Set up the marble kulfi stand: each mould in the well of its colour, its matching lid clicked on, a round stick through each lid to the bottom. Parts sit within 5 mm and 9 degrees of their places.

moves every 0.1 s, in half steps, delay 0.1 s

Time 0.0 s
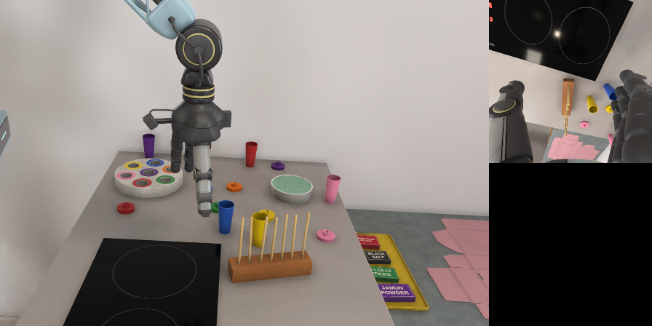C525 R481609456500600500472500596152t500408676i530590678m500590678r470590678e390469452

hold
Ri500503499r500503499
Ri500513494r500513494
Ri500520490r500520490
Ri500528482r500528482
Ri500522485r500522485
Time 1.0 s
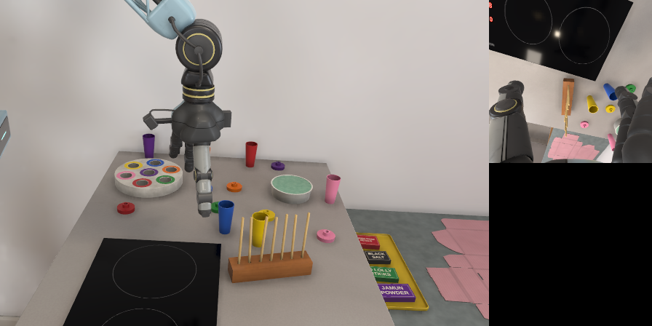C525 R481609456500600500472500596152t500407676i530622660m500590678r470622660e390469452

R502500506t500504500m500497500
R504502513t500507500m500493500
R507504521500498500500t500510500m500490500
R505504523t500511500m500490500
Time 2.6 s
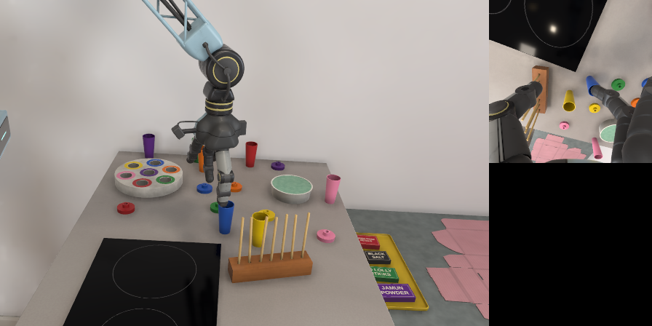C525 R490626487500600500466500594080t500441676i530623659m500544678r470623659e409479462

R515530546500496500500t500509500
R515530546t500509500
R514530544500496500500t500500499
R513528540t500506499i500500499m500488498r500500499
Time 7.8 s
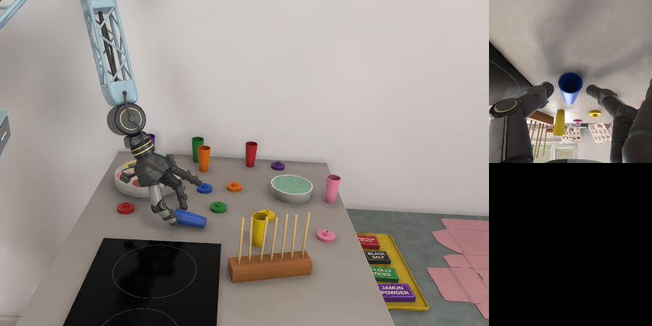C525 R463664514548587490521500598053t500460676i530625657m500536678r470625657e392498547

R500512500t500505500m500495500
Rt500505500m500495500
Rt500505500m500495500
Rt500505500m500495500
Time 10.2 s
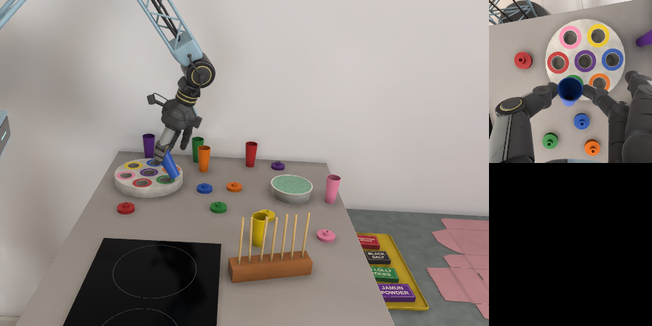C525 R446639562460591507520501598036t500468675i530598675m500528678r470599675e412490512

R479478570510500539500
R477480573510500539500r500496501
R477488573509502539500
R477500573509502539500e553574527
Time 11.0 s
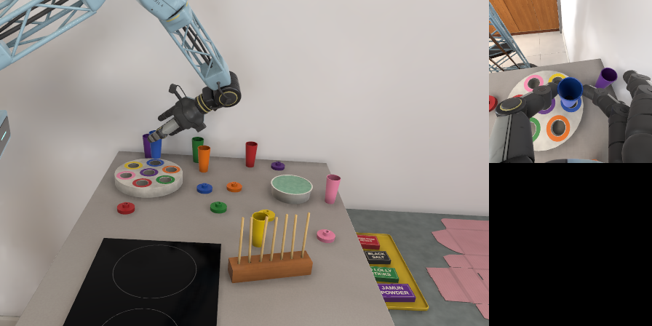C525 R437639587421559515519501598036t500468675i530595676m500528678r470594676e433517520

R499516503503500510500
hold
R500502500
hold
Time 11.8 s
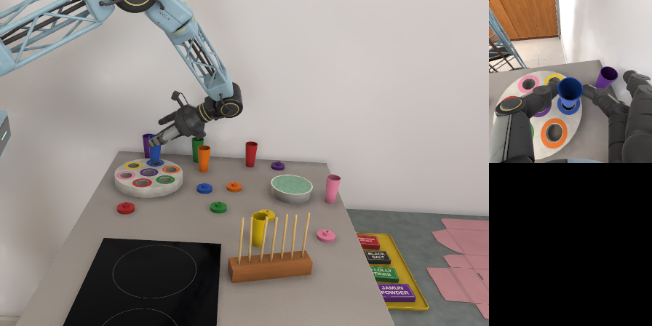C525 R437642588421559517521499598036t500468675i530595676m500528678r470594676e434519519

R499504498
R502512499
R500520500
R498524501
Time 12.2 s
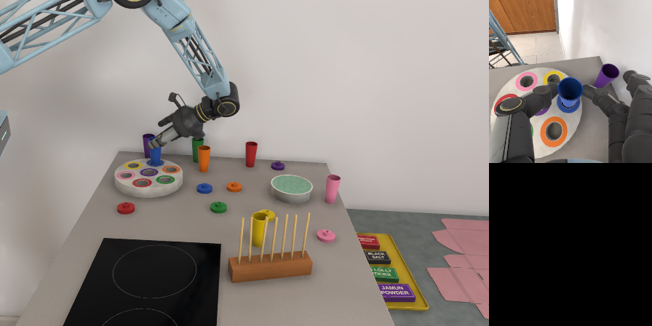C525 R437645588423561518521498598036t500468675i530595676m500528678r470594676e434519519

R500524500
R500520500
R500516500
R500508500
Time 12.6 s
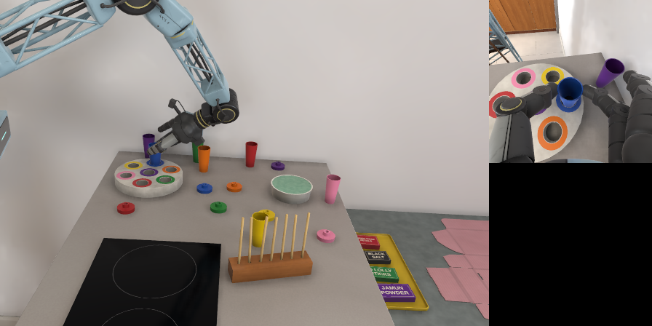C525 R437649588423561518521498598036t500468675i530595676m500528678r470594676e436522520

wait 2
Rt500504499m500493498
R499498498t500501500m500499500
Rt500499500m500501500
hold
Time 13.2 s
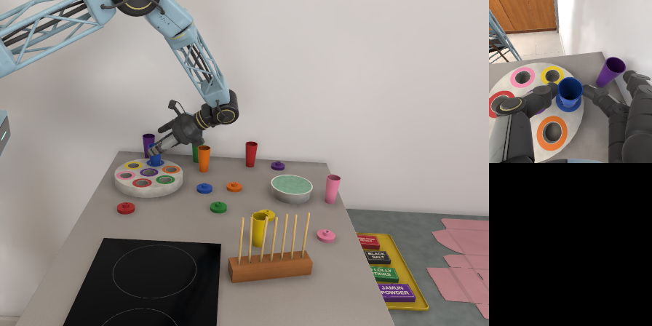C525 R437649588423561518521498598037t500468675i530595676m500529678r470594676e436522520

Rt500499500m500501500
Rt500499500
R500496500t500495500i500502499m500504500r500502499
R500492500t500491500i500514493m500509500r500514493
R500482500t500489500i500520489m500512500r500520489
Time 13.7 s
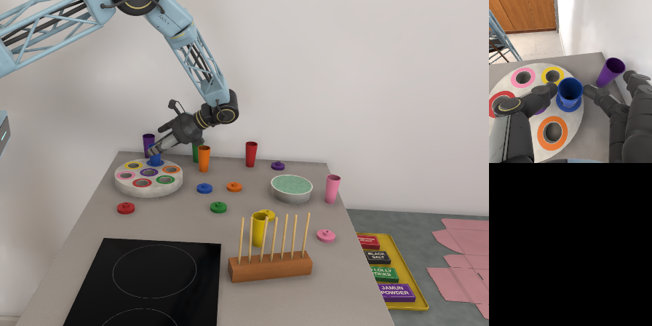C525 R437648588423561518521498598046t500464675i530598675m500533678r470598674e435522520

R502474499500498500500i500520488
R508476499498492494500i500516489r500517488
R515482499498482488500i500511491
R520486498497474484500i500507494r500509493
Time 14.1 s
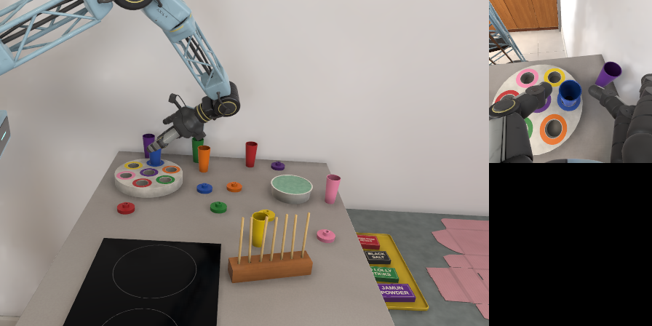C525 R439644587425565512514498599063t500456675i530620661m500542678r470619661e433518521

R525488492498470482500i500504496r500505496
R530492490500468479500
R530494488500468479500
R529494491501468479500e474486525
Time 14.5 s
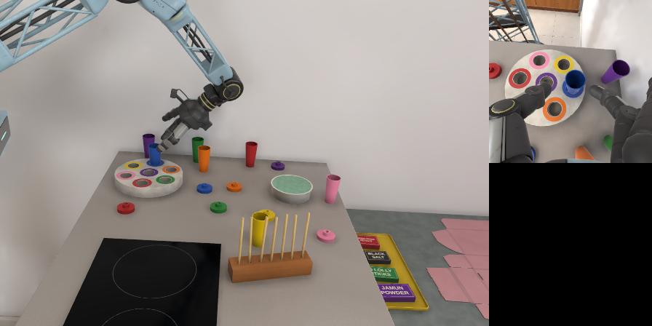C525 R445642585434575495491498600063t500455675i530624657m500542678r470624657e429516526

R529494491502468480500e474484523
R531494492504468480500
R532498496506468479500
R532498500506468479500
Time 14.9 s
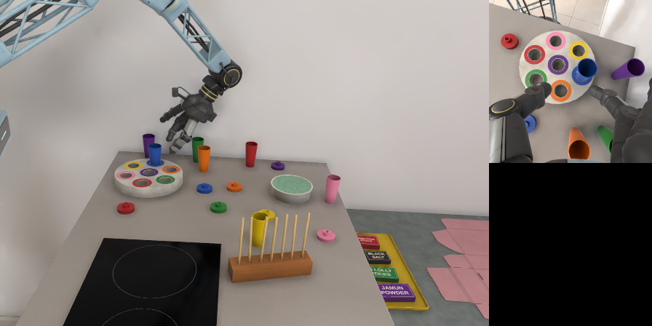C525 R452642583449584484467498594063t500455675i530624657m500542678r470625657e424513529

R531496505506468479500
R528496510508468480500
R527498512511468482500
R528498514511468482500
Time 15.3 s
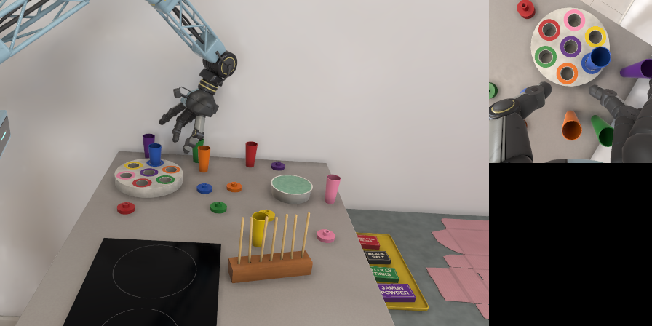C525 R459641585466592479445498583063t500455675i530624657m500542678r470625657e420509531

R527498519511468482500
R524498522513470483500
R523500520514470485500
R525500517517468486500
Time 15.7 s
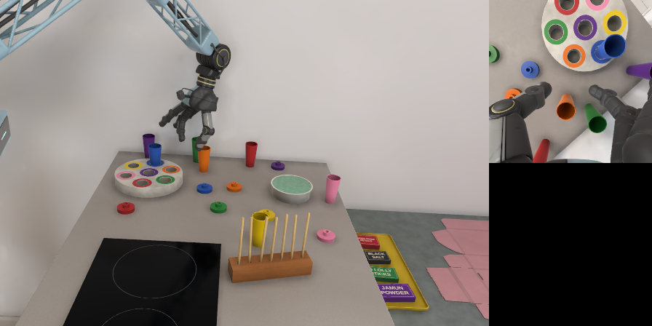C525 R465641589482597482427499568063t500455675i530624657m500542678r470625657e417506531

R524500522517468486500
R523500520517468488500
R525502517517470488500
R524502515518474490500
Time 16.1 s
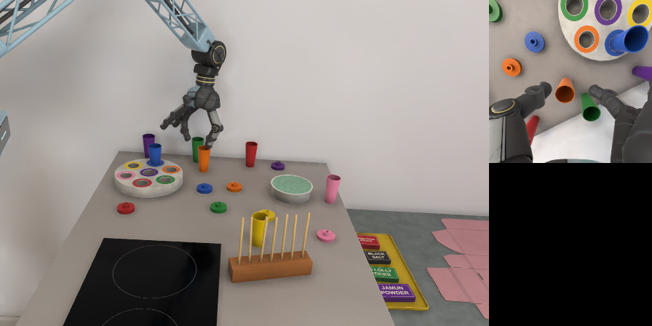C525 R471641594495599491412499548063t500455675i530624657m500542678r470625657e417504528

R521504512515476493500
R515504508511482494500
R509506503508490498500
R503502501506496498500
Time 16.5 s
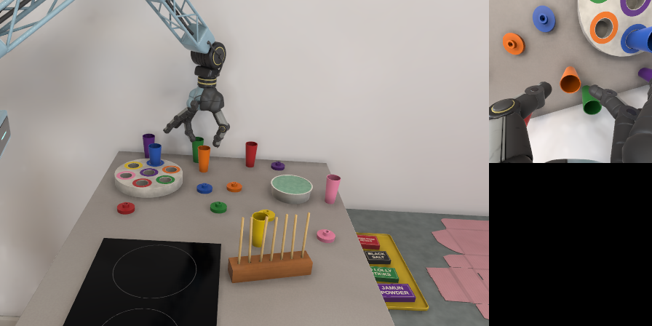C525 R475643596499600499407499536063t500455675i530624657m500542678r470625657e419503524

R499500498502498499500
hold
R500500500
R500504500t500501500m500498500
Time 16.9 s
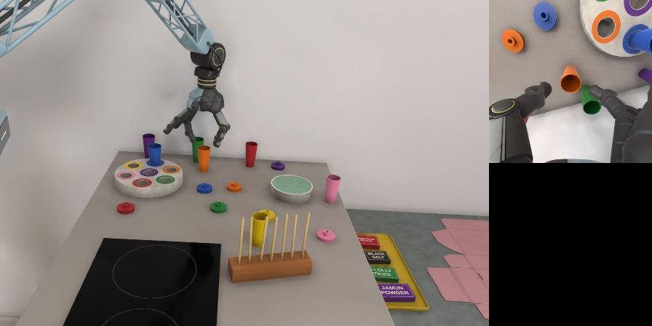C525 R475643596499600500406499535063t500455675i530624657m500542678r470625657e419503524

R499516498t500505500m500495500
R497530499
R498532501m500495500
R500528500t500504500m500495500
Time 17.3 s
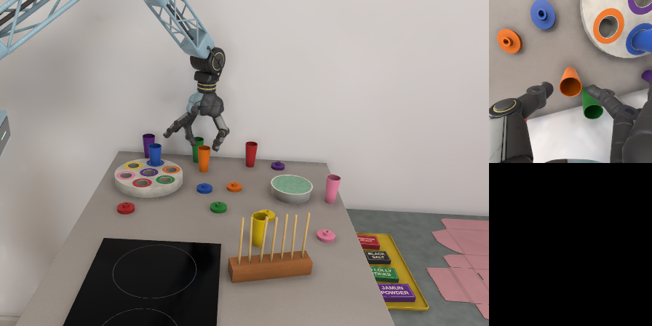C525 R474648596499600500406499535055t500459675i530624657m500538678r470625657e421506525

R500518500t500504500m500495500
R499514498t500504500m500495500
Rt500504500m500495500
Rt500504500m500495500
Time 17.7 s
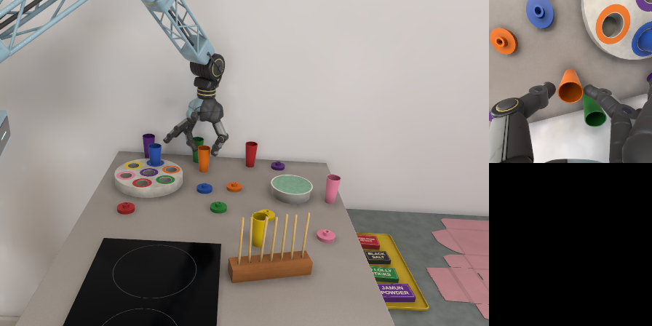C525 R474651596499600500406499535046t500463676i530624657m500532678r470625657e422507526

Rt500504500m500495500
R500500500t500504500m500495500
Rt500504500m500495500
Rt500501500m500498499
R500492500t500503499i500498502m500494498r500497502
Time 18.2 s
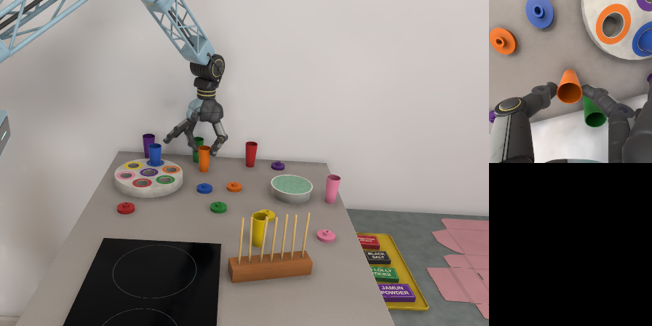C525 R474651596499600500406499535038t500467676i530624657m500528678r470625657e422507526

R500484500502498499500t500506499i500494505m500489497r500493506
R497474497502492499500t500507498i500493506m500488496r500493506
R491462492500486500500t500508498i500492506r500492506
R477452482500480500500i500492506m500489497r500492506e476460478
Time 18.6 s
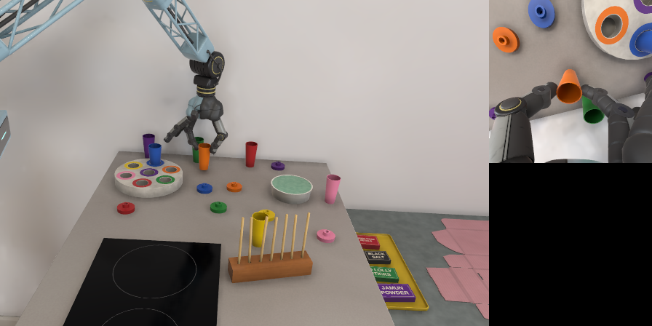C525 R474647596500600501405500531036t500467676i530619662m500526678r470618662e420504523

R461452471498474501500i500492506r500492506
R448460462497470499500i500492505r500492505
R442472456500470500500i500492505r500492505
R438482453500470500500i500492505r500492505
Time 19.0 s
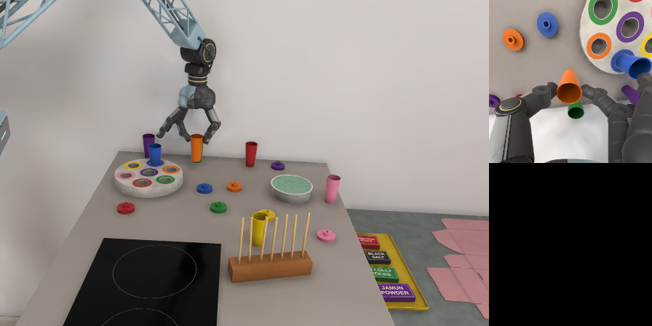C525 R464638589501600500401501511036t500467675i530609668m500527678r470608669e413492516

R440490452498472501500i500492505r500492505
R445502459498474501500i500492504r500492504
R455514466499478503500i500492504r500495502
R472520478499484503500
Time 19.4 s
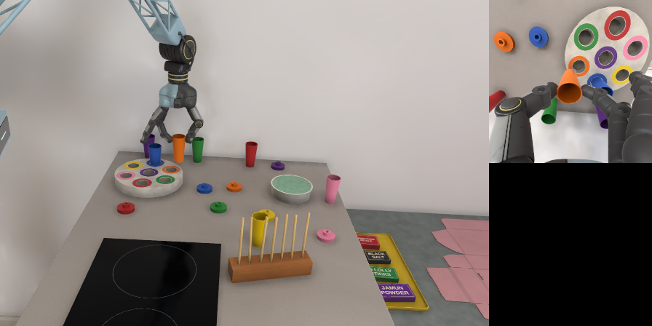C525 R452637579501600500401501490036t500467675i530600674m500527678r470599675e409486510

R488520489498490501500i500496502r500496501
R496512499500494500500
hold
hold
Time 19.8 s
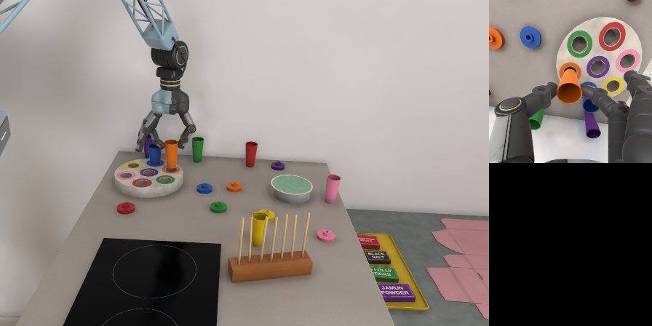C525 R449640578501600500402501483036t500467675i530595676m500527678r470594676e410486510

hold
hold
R499506498
R499514498
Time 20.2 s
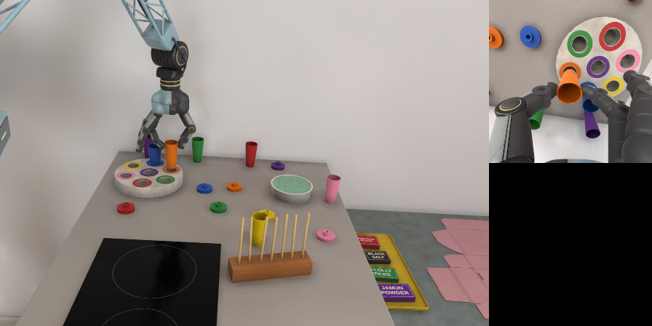C525 R449640577501600500401501483036t500467675i530595676m500527678r470594676e410487510

R500522500
R500524500
R502524499
R499522498
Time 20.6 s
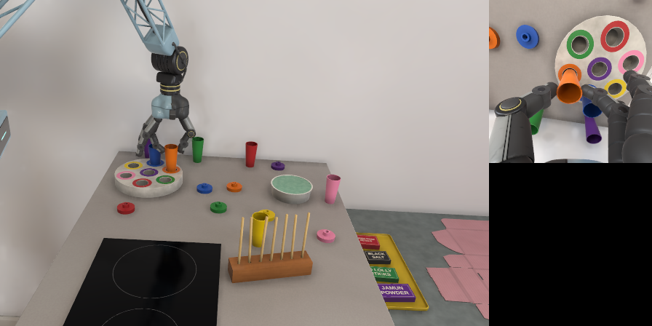C525 R449645577501600500401501483036t500467675i530595676m500527678r470594676e412489512

R500520500
R500514500
R500506500
hold
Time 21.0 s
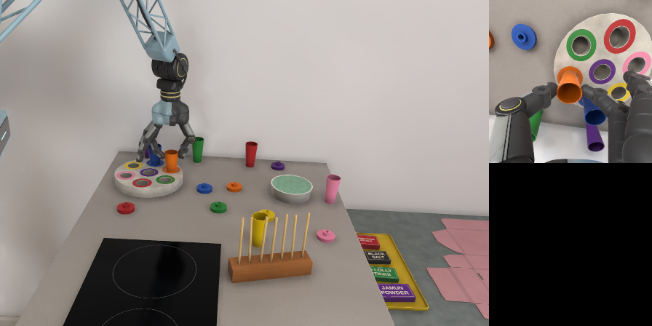C525 R449649577501600500401501483036t500467675i530595676m500527678r470594676e413491513

hold
R500500500t500504499m500494498
R500498500t500499500m500499500
Rm500501500
Rt500499500
Rt500499500m500501500
Rt500499500i500502499m500501500r500502499
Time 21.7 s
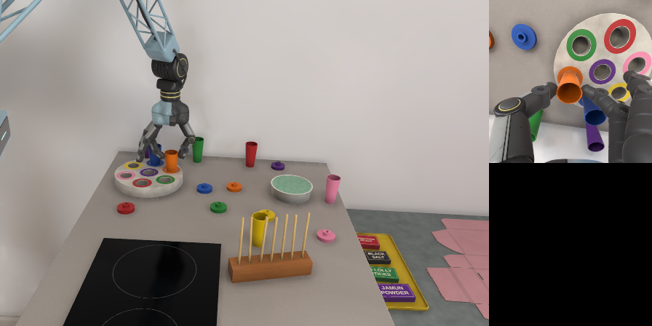C525 R449649577501600500401501483040t500466675i530595676m500529678r470594676e413491513

R500496500t500495500i500505497m500506500r500506498
R500492500t500491500i500516491m500511500r500518491
R500482500t500489500i500517490m500513500r500520489
R498472501i500516490m500509500r500518488
R492460509504500501500t500496500i500513491r500514490
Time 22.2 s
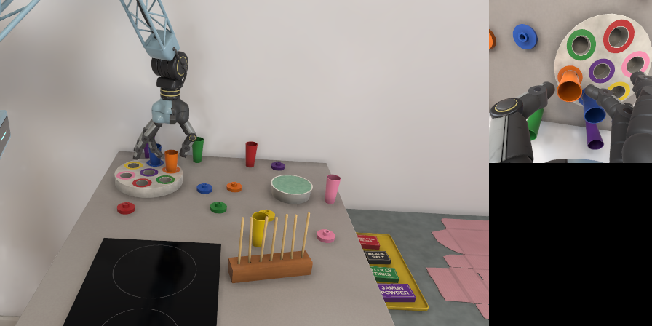C525 R449646577501600500401501483059t500457675i530610668m500539678r470612667e412489511

R483454520509502501500i500510492r500510492
R470462543511502503500i500508494
R456478565514502504500i500506495r500503497
R449496575514502504500
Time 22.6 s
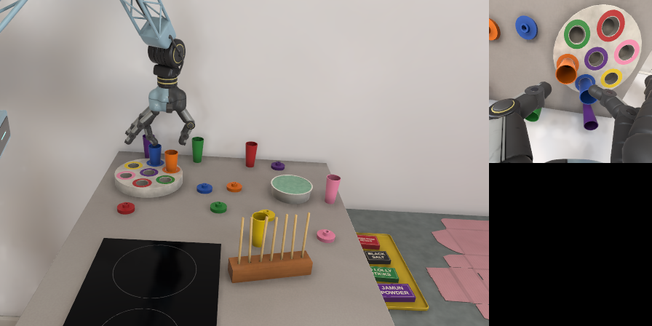C525 R444638584500600507401501484063t500455675i530622659m500542678r470623658e408485509

R447506576516500503500e494506527
R449512575516500503500
R448514574516502503500
R454516565515502501500
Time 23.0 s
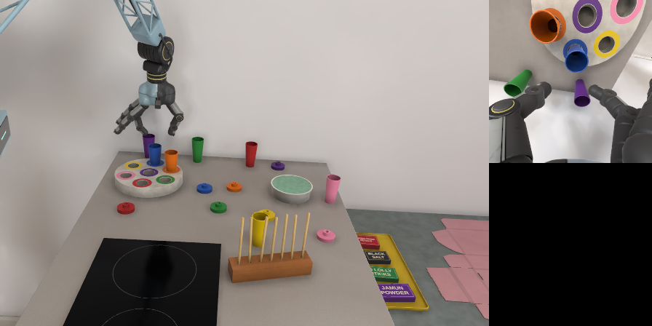C525 R433639602498598517401500485063t500455675i530625657m500542678r470624657e408488516

R461514555513500502500
R472514538509500501500
R487514523507500502500
R493508511504500501500
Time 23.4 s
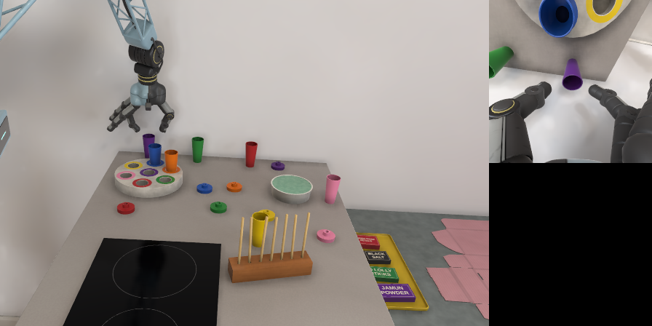C525 R425642613497597525401500486063t500455675i530625657m500542678r470624657e408490520

hold
hold
hold
R501516497t500501500m500498500
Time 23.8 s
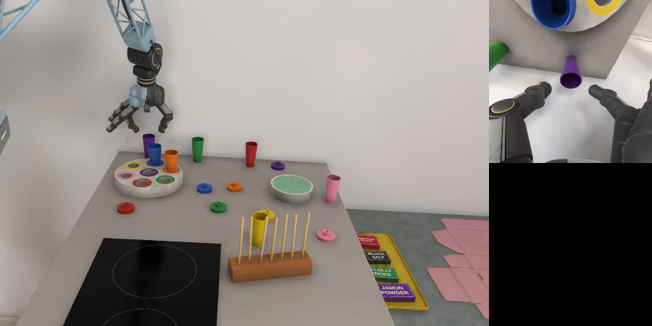C525 R425643613496596526401500486063t500455675i530625657m500542678r470624657e408490520

R499530498t500505500m500495500
R499532498
R500526500m500495500
R499518498t500504500m500495500
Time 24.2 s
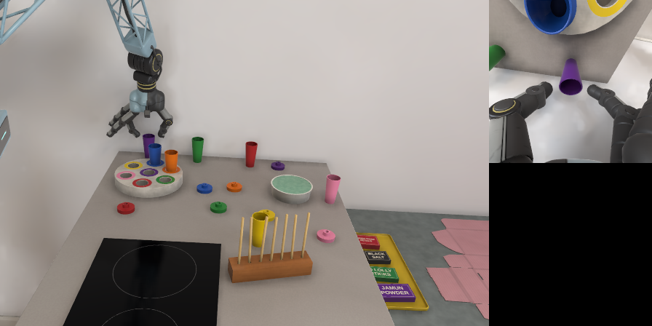C525 R425649613496596526401500486056t500459676i530625657m500538678r470624657e410494523

R500514500t500504500m500495500
R500508500t500504500m500495500
Rt500504500m500495500
Rt500504500m500495500
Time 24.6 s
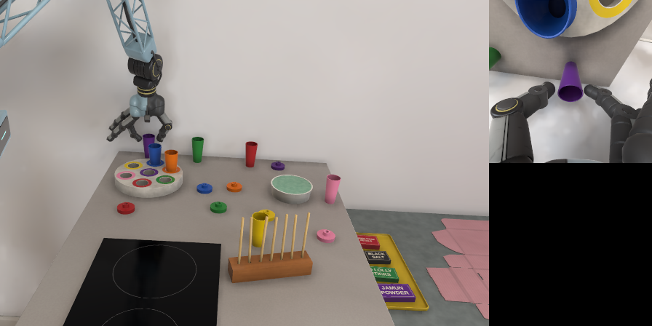C525 R425651613496596526401500486047t500462676i530625657m500533678r470624657e411495524

Rt500504500m500495500
Rt500504500m500495500
Rt500504500m500495500
Rt500501500m500498499
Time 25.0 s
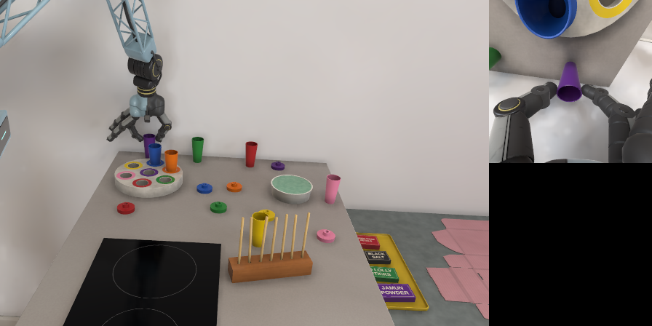C525 R425651613496596526401500486038t500466676i530625657m500528678r470624657e411495524

R500496500t500503499i500497503m500494498r500498502
R500488500t500506498i500493506m500489496r500493506
R499474498500502500500t500507498i500493506m500488496
R499458498500506500500t500508499i500492506r500492506
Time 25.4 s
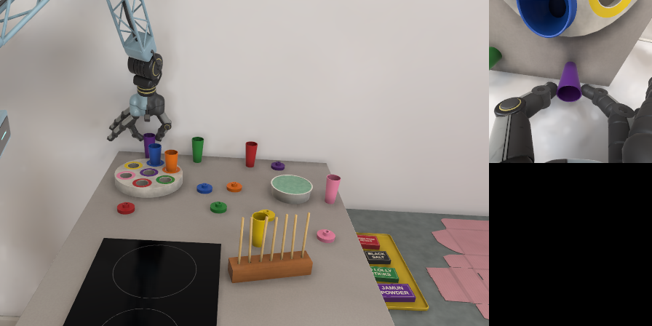C525 R425649613497596526401500486036t500467675i530621660m500527678r470621660e410493523

R500438494500508500500i500492506r500492506
R501420485500512500500t500507498i500492506m500489497r500492506
R505416469500514500500t500507498i500492505r500492505
R508420453500514500500i500492505r500492505e454446443
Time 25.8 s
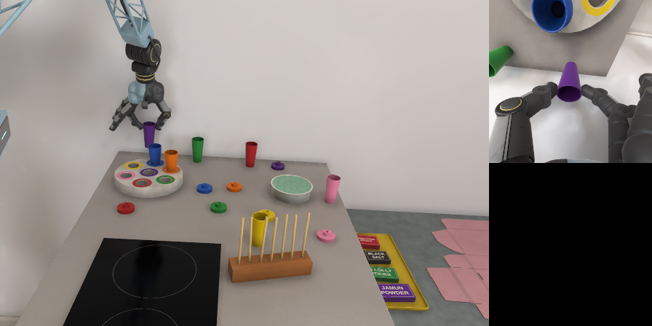C525 R425635611499596527400501494036t500467676i530612667m500526677r470612667e402483514

R512434439500512500500i500492505r500492505e457450438
R513448424498512501500i500492505r500492505e463456436
R517464415498514501500i500492505r500492505e467462437
R517476410500514500500e470468440
